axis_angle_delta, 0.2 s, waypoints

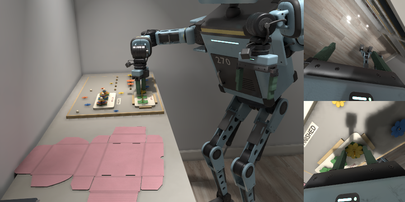R 456 -307 46, -1 0 -100, -85 -53 1, 51. L 450 394 214, 0 0 -100, 0 -100 0, 110. Base. Camera 1199 937 491, -51 -79 -33, -83 55 -2

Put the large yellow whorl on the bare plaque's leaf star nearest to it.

right position: 0.0 0.0 0.0; rotation: 0.43 0.90 -0.01 0.1; gripper: 6.1
left position: 0.0 0.0 0.0
base: 0.0 0.0 0.0
